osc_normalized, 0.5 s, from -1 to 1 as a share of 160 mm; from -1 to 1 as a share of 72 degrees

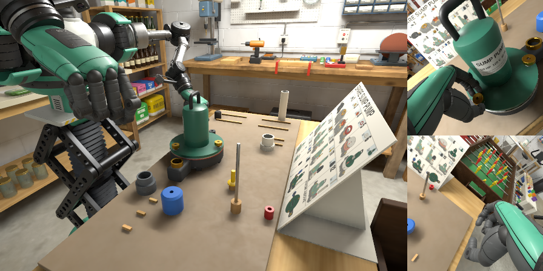R 535 -360 1124, 0 1 -100, 100 7 0, 14, tips 18 26 107, 17 68 108, 7 43 74, -10 41 66, -22 39 60. L 436 113 915, 6 -16 -99, -97 22 -9, 21, tips 16 -27 125, 25 -63 125, 6 -64 125, -9 -42 57, -22 -42 51. Base. Camera 793 -582 1254, -38 82 -43, 91 41 -3

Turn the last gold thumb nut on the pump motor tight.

[0.000, 0.000, 0.000, 0.000, 0.000, 0.000, 0.70, 0.000, 0.000, 0.000, 0.000, 0.000, 0.000, 0.000, 0.000, 0.000, 0.000, 0.000, 0.000, 0.000, 0.000, 0.000, -0.003, -0.002, 0.000, -0.002, 0.006, 0.028, 0.46, 0.000, 0.009, -0.001, -0.007, -0.024, 0.000, 0.000, -0.020, 0.000, -0.003, 0.011, 0.024, 0.004, 0.012, 0.031, 0.000, 0.000, 0.000]
